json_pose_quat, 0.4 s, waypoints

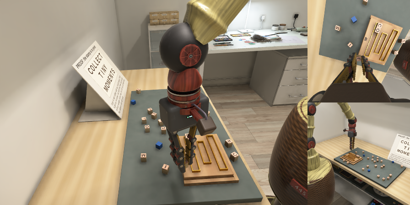R 525 -123 101, -4 1 -100, -100 -1 4, 15. Camera 703 157 472, -30 -80 -53, -93 38 -5
{"arm": {"position": [0.525, -0.123, 0.101], "rotation": [0.013, 0.711, -0.703, -0.018], "gripper": 0.015}}

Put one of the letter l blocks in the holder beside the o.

{"arm": {"position": [0.477, -0.181, 0.100], "rotation": [0.044, 0.588, -0.805, -0.066], "gripper": 0.000}}
